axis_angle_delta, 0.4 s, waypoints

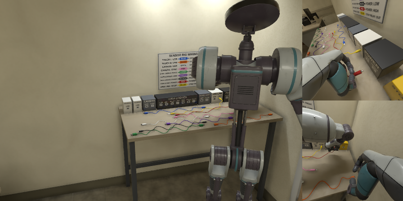R 533 -265 216, 2 26 -97, 100 -7 0, 11, tips 24 36 133, 26 80 135, 8 54 93. L 800 -50 62, 31 -4 -95, 43 -88 18, 0, tips 24 -47 134, 30 -66 136, 9 -56 79. Base. Camera -1293 136 817, 90 26 -36, 27 -96 -2

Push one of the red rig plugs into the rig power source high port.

right position: 0.0 0.0 0.0; rotation: 0.90 -0.43 0.12 0.1; gripper: 1.1; thumb: 0.0 0.0 0.0; middle: 0.0 0.0 0.0
left position: 0.6 -0.4 0.0; rotation: -0.11 -0.13 0.99 2.9; thumb: 0.1 -0.9 -0.5; index: 0.0 0.9 -0.5; middle: 0.0 0.0 0.0
base: 0.0 0.0 0.0
